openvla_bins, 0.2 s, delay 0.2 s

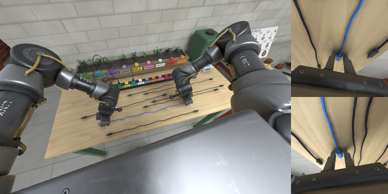R 300 37 716, 41 42 81, -26 -80 54, 25. L -275 166 629, -41 60 69, 26 80 -54, 25. Base. Camera 632, 0 -56 -83

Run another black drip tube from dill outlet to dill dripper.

114 112 116 128 127 126 59 118 115 115 128 127 127 58 128 128 128
